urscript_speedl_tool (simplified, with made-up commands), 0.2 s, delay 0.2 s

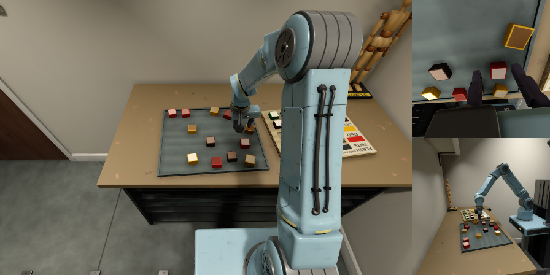R 120 579 530, 0 100 1, 99 0 12, 46. Base. Camera 662, 0 78 63, 100 0 0

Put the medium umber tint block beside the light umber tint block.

speedl(in_tool([-0.034, -0.203, 0.014, 0.00, 0.00, 0.00]), a=5)
rq_move(92)
set_base([0.000, 0.000, 0.00])
